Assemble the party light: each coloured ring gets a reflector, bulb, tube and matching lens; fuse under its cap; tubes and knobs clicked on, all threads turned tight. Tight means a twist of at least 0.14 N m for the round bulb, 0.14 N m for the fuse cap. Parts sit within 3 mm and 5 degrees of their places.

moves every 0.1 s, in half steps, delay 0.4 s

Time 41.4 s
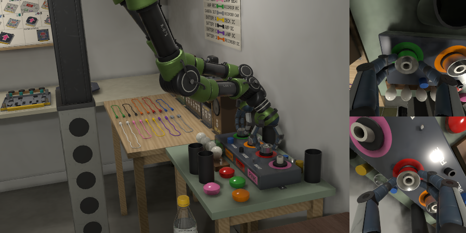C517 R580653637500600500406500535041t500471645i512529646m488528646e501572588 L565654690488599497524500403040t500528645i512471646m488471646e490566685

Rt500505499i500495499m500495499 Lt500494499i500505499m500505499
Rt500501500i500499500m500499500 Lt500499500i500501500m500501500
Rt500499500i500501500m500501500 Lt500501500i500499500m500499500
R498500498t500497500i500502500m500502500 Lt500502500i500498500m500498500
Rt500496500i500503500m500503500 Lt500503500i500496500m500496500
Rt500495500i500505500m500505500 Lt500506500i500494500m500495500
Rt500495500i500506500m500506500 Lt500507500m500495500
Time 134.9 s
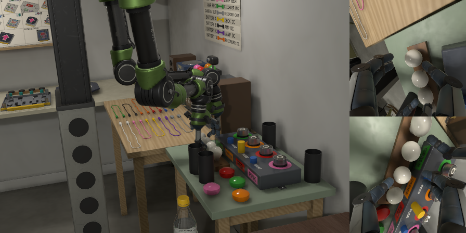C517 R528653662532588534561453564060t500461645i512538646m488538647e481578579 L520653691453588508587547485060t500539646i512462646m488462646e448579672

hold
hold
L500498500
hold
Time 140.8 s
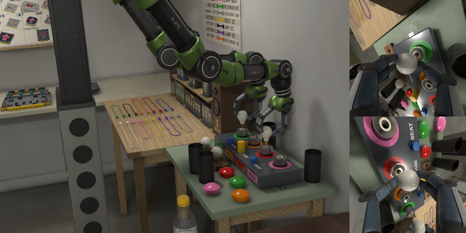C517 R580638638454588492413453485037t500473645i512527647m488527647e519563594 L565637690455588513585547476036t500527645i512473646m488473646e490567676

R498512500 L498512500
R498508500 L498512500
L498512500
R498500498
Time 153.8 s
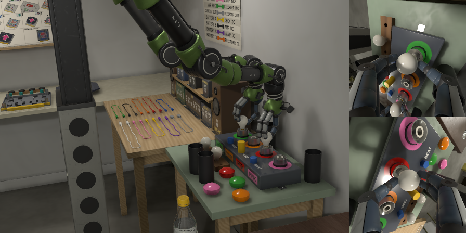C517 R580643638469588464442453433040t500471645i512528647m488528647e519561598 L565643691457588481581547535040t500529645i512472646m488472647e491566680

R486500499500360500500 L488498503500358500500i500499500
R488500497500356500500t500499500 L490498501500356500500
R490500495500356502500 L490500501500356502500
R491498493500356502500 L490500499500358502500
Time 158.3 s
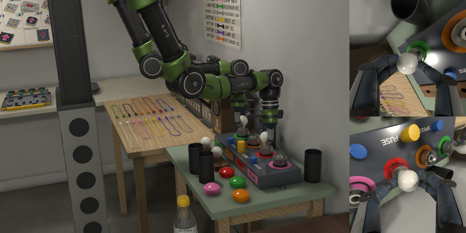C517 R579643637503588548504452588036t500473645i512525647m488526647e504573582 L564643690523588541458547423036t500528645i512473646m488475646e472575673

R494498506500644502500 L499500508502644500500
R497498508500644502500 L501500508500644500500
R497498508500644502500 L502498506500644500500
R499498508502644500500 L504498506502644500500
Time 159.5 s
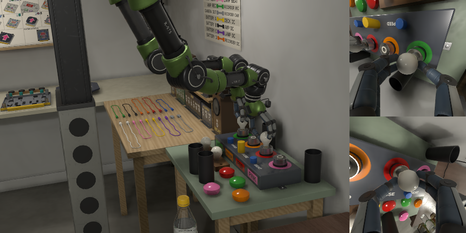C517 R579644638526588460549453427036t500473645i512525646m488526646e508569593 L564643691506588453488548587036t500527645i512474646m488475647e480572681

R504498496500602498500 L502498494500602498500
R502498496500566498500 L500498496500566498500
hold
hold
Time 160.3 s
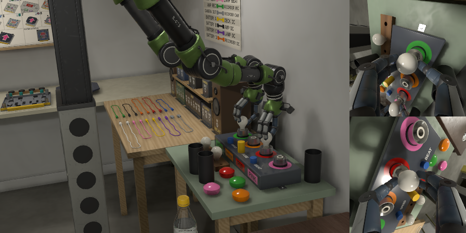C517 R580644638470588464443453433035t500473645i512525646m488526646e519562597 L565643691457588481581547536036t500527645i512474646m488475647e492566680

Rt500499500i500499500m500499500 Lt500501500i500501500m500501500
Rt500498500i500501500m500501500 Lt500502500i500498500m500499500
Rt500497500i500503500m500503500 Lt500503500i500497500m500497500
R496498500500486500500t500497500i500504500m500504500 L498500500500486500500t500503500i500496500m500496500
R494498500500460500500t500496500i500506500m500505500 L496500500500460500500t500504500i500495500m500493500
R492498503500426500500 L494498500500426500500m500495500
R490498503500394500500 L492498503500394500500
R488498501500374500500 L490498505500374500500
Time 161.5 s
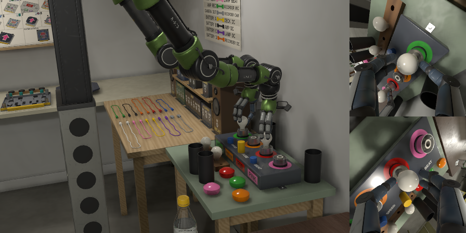C517 R579644638488588454477453415048t500467645i512532647m488532647e516563597 L565643691469588464558547566048t500533645i512467646m488467647e489567681

R491500493500358500500 L490498497500358502500
R493500490500358500500 L492498495500358500500
R495500490500358500500 L491500493500360500500
R495500490498358500500 L493500492500360500500
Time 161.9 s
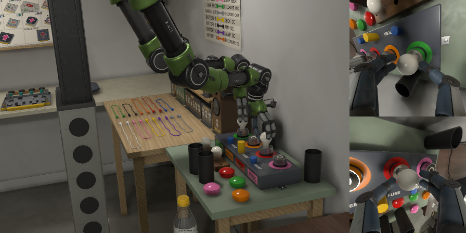C517 R578644638525588460546453424048t500467645i512532647m488532647e508568593 L564643691505588453492547588049t500533645i512467646m488467647e481571680

R497500490498358500500 L493500492500358502500
R499498490498360500500 L495498490500358500500
R501498492498360502500 L497498490500358500500
R503498492498358500500 L499498490500358500500
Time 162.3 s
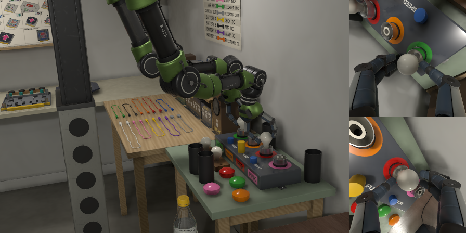C517 R578644637547588491586452482048t500467645i512532647m488532647e501573586 L563643690538588471430547554049t500533645i512467646m488467647e472575678

R504500494498358500500 L499500492498358500500
R504500494500358500500 L502500494498358500500
R506498496500358500500 L504500494498358500500
R506498496498358500500 L506498494498358500500
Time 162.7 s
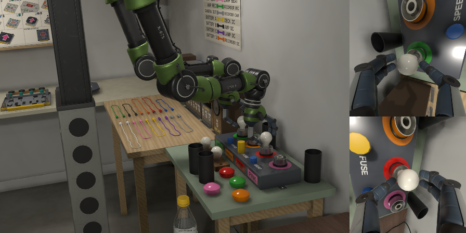C517 R579644637539588528572453551048t500467645i512532647m488532647e499575582 L564643690547588509413548485049t500533645i512467646m488467647e468576675

R506498498498358498500 L504498494498358500500
R506498500498358498500 L506498496500358500500
R506498504498358500500 L506498498500360500500
R506498504498368498500 L506498500500370500500
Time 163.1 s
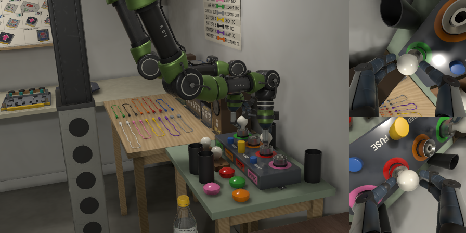C517 R579644637506588547511452587048t500467645i512532647m488532647e503573582 L564644690526588540452547426049t500533645i512467646m488467647e472575673

R504498504500386498500 L504498502498386498500
R500498502500416498500 L502498500498416498500
R498496500500452498500 L498498500500452498500
L498496498
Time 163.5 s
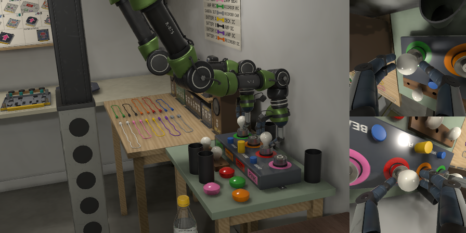C517 R580644637469588536443453567048t500467645i512532647m488532647e512569586 L565644689488588546521548415049t500533645i512467646m488467647e481572673

hold
hold
L498498500500500500500
Rt500504500i500496500m500496500 L498500500t500496500i500504500m500505500
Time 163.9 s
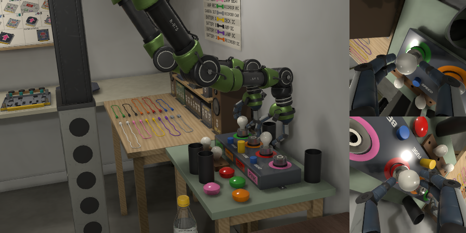C517 R580644637457588519419453536048t500467645i512532647m488532647e517565590 L565644689470588536557547432049t500533645i512467646m488467647e487569674

Rt500505500i500495500m500495500 Lt500495500i500505500
Rt500505500i500495500m500495500 Lm500506500
Rt500505500i500495500m500495500 Lt500495500i500505500m500506500
Rt500505500i500495500m500495500 Lt500495500i500505500m500506500
Rt500501500i500495500m500499500 Li500501500m500501499
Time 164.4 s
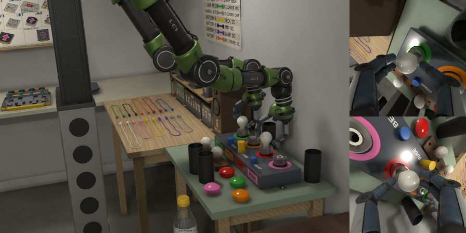C517 R580644637457589518418453535048t500467645i512532647m488532647e517565590 L565643689469588535558547433048t500533645i512468646m488468647e487569674

R498500500500504500500t500503499i500498499m500497499 L498498498500504500500t500496499i500503499m500504499
R498500498500526502500t500509497i500495498m500493498 L496498498500528500500t500491497i500507498m500508497
R496500496500558500500t500514496i500491497m500489497 L494498496500558500500t500487496i500511497m500512497
R494498494500594500500t500514496i500490497 L492498497500592500500
R491498493500620500500i500489497m500489497 L490498497500618500500t500487496
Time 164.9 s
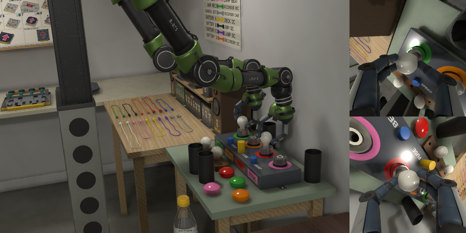C517 R580644637457589518419454535037t500472646i512526647m488527647e517566590 L565643689469588535558547433037t500528646i512473647m488473647e487569674

R489498493500634500500 L488498497500634500500
R488498495500640500500i500490498 L488498499500642500500
R488498497500642500500 L488498501500644500500
R488498499500644500500 L490498503500644500500
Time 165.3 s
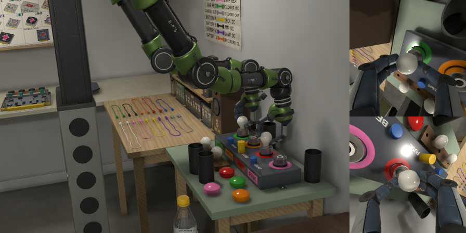C517 R580644637464588529431453555035t500474645i512526646m488526646e514567588 L565644689480588543537547420035t500526645i512474646m488474646e484571674

R488498501500644502500 L490498505500644500500
R490498503500644502500 L492498507500642502500
R490498505500644502500 L494498506500642502500
R492498505500644500500 L496498506500644502500
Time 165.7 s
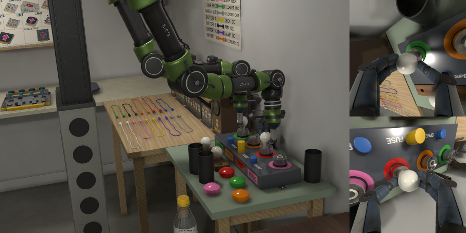C517 R579644637496588547491453588035t500474645i512526646m488526646e506572583 L564644690517588544469547418035t500526645i512474646m488475646e474575673

R494498506500644500500 L498498506500644500500
R494498506500644500500 L501498508500644500500
R497498508502644500500 L502498506502644500500
R498498506502644500500 L502498506502644500500
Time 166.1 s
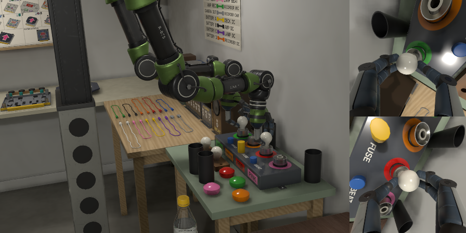C517 R578644637532588535559453565035t500474645i512525646m488526646e500574582 L563644690544588517418547467035t500527645i512474646m488475646e468576674

R500498506502644500500 L504498504502644500500
R502498506502644500500 L506498502502644500500
R504498504502644500500 L506498500502644500500
R506498502502642500500 L508498497502644498500
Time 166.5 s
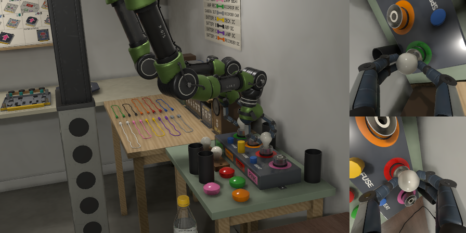C517 R578644638548588499588452500035t500474645i512525646m488526646e500574585 L563644691542588479421547538035t500527645i512474646m488475646e470576677

R506498500502642500500 L508498495500644498500
R506498498502640500500 L508498493500642498500
R506498498502626498500 L506498494500626498500
R502498496502604500500 L504498494502604498500
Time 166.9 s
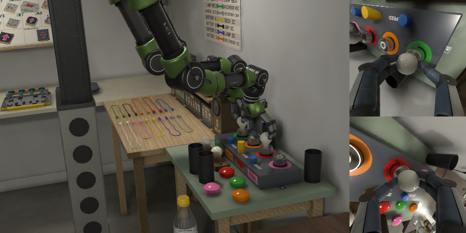C517 R579644638532588464559452435035t500474645i512525646m488526646e506570592 L564644691513588454475547584035t500527645i512474646m488475646e478572680

R498498496500568498500 L502496494502568498500
R496498496500536498500 L500496496500536498500
R492498499i500494498m500487496 L498496498
hold
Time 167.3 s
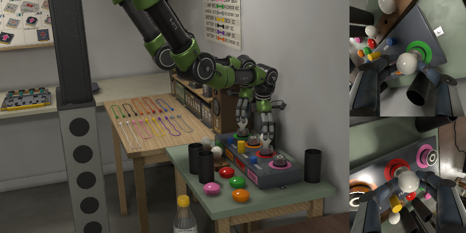C517 R580644638496588453494453412035t500474645i512524646m488527647e515564597 L565644691476588459543548576035t500527645i512474646m488475646e487568681

hold
L496496500500502498500i500511497m500507498
L496496500500512498500
L496496498500530498500
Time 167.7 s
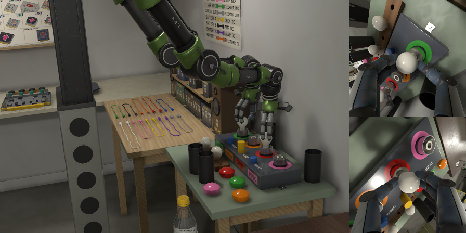C517 R581644638483588456469453417034t500474645i512522646m488527647e517563597 L565644691465588468563547561034t500527645i512473646m488476646e490567681

L498496498500548500500
L498496498500556500500
L496498500500550500500
Li500513496m500504499
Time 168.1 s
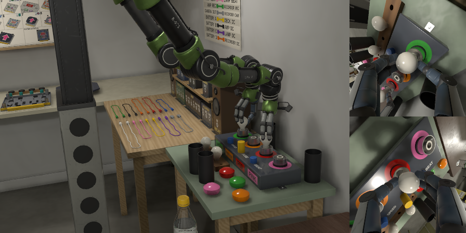C517 R581644638484588456469453417034t500474645i512522645m488527647e517563597 L565644691465588468565547560034t500527645i512473646m488477646e490567680

L492498507498518500500
L493498509498508500500m500502500
hold
Ri500496499
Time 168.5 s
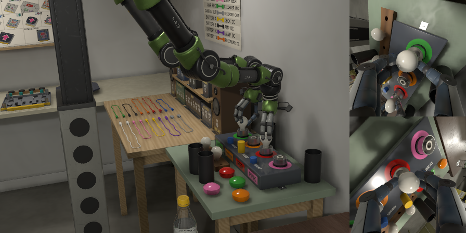C517 R581644638484589457469454417034t500474645i512522645m488527647e517563597 L566644689458588479578547541033t500526645i512472647m488479645e492566679

R496496502500500500500 L494498502500500500500
hold
hold
R494496502
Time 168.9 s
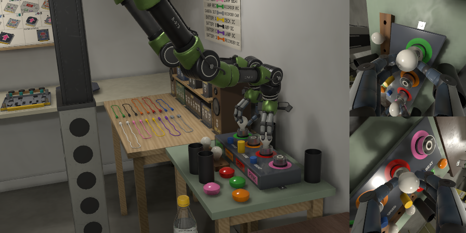C517 R581644638484589457468454417034t500474645i512522645m488527647e517563597 L566644689457588481581547535033t500526645i512472647m488480645e492566679

R496498500 L496498502500500500500i500515496m500501501
hold
hold
hold
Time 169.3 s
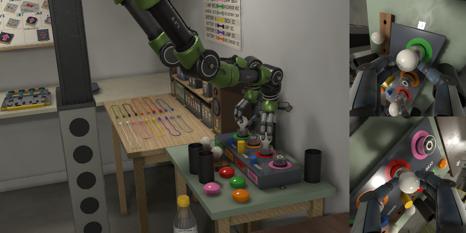C517 R581644638483589457469454417034t500474645i512523645m488527647e517562597 L566644689457588481581547536033t500526645i512472647m488480645e492566679

Rt500512497i500495500
Rt500506499i500498500m500493499 Lt500494498i500507498m500501500
Rt500499500i500500499m500501500 Lt500501500i500499500m500499500
Rt500498500i500502500m500502500 Lt500502500i500498500m500498500
Rt500497500i500503500m500503500 Lt500503500i500497500m500497500
Rt500497500i500504500m500503500 Lt500503500i500497500m500495500
Rt500491500i500510501m500508500 Lt500509501i500492500m500486501
Rt500490500i500514501 Lt500511501m500482501
Ri500511501 Lt500508501m500486501
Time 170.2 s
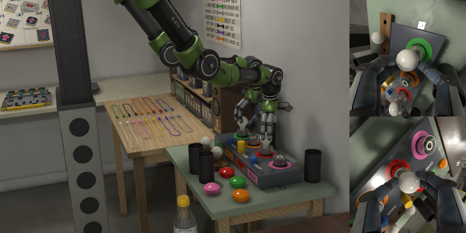C517 R581644638484589457469454417037t500472645i512524645m488530647e517562598 L566644689457588481581547536036t500528645i512470647m488479645e492566679

Ri500505500 L500498496t500504500m500494500
Rt500498500
R500480498 L500480496500502500500m500501500
R500454496 L500454496
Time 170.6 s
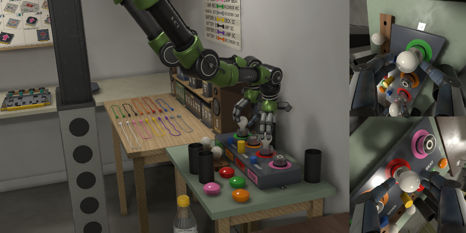C517 R580644638484589457469454417055t500464645i512535646m488536647e517562598 L566644690457588481581547536056t500537646i512463647m488464647e492566679

R498432496m500501500 L498432496
R494422496 L496420496
R476434502500498500500 L490422501500494500500
R453458510500494500500 L485432509500488500500
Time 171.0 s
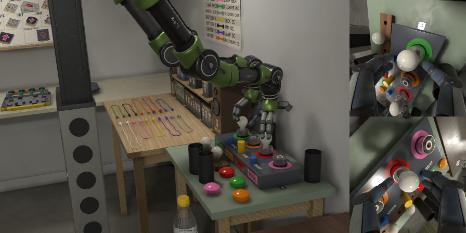C517 R581643638484589457469454417059t500461645i512538646m488537647e517562598 L566642689457588481581547535060t500539646i512462647m488461647e492566679

R417488516498490500500 L474442522500484500500
R388510525498486500500 L462450533500484502500
R366528530498484500500 L455456540500486502500
R356538531500482502500 L451462542498490502500
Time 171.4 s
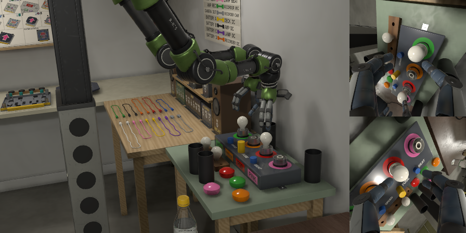C517 R579631638484589457469454417060t500461645i512538646m488538647e514565595 L565630689458589481581546537060t500539646i512462647m488462647e490567679

R358548531500482502500 L451470542
R362554529500484502500 L455478540498494500500
R380552525500486500500 L461486535500494500500
R403544520500488500500 L468490529500494500500
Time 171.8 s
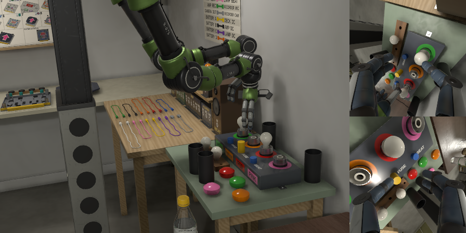C517 R561633643488589455476454415060t500461645i512538646m488538647e503571592 L560622695459588477577547544060t500539646i512462647m488462647e485569680

R435530513 L477494518
hold
R486506501
hold
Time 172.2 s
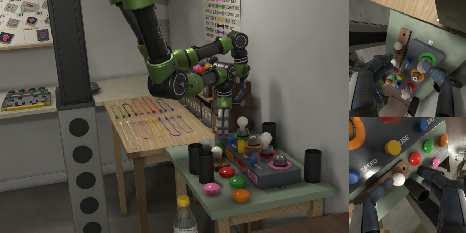C517 R539642648492588454484453413060t500461645i512538646m488538647e491575588 L553618701460588475575547546060t500539646i512462647m488462647e480572682

hold
hold
R498518498 L498498498
R498538498
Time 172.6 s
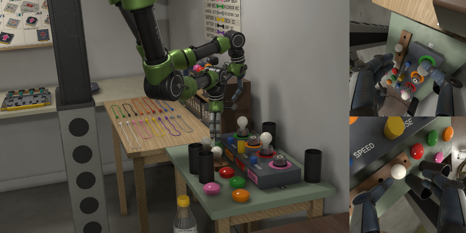C517 R533645649493588454486453413060t500461645i512538646m488538647e488576587 L551618703461588474575547547060t500539646i512462647m488462647e478572682

R498556498
R498562498
R498560498
R500552498
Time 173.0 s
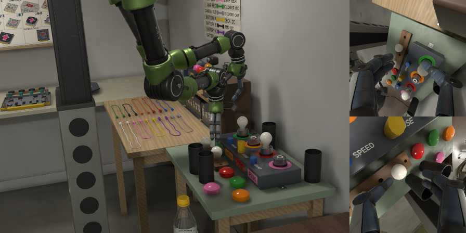C517 R533647649493588454486453413060t500461645i512538646m488538647e488576587 L551618703460588475575547547060t500539646i512462647m488462647e478572682

R498534498
hold
hold
hold
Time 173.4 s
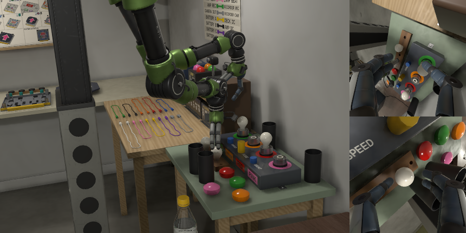C517 R533657649493588453486453413060t500461645i512538646m488538647e490575589 L551618703460588475575547547060t500539646i512462647m488462647e478572682

hold
Rt500505500i500495500m500495500
hold
Rt500505500i500495500m500495500
Rt500505500i500495500m500495500
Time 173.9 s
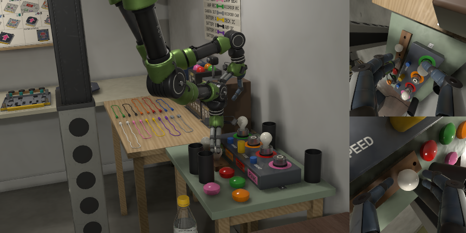C517 R533660649493588454486453413060t500461645i512538646m488538647e490575590 L551618703460588475575547547060t500539646i512462647m488462647e478572682

Rt500505500i500495500m500495500
Rt500505500i500495500m500495500
Rt500505500i500495500m500494500
Rt500505500i500495500m500494500
Rt500505500i500495500m500494500
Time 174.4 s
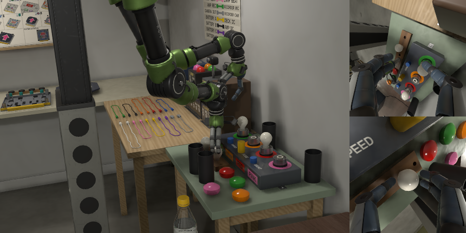C517 R533660649493588454486453413049t500466645i512533646m488533647e490575590 L551618703460588475575547547060t500539646i512462647m488462647e478572682

Rt500501500i500499500m500499500
Rt500504499i500497499m500497499
Rt500507498i500495499m500495498
Rt500509497i500493498m500493498
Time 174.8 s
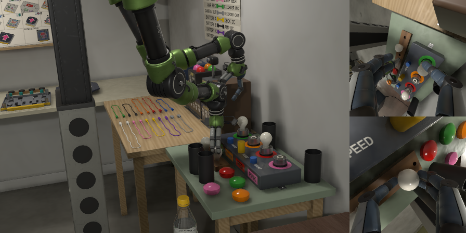C517 R533660649493588454486453413038t500472646i512528647m488527647e490575590 L551618703460588475575547547060t500539646i512462647m488462647e478572682

hold
R500486498t500509498i500492498m500493498
R500464498500498500500 L498498498500498500500
R511446489500482500500 L491500493500486500500
R528434474500454502500 L481502483500464500500
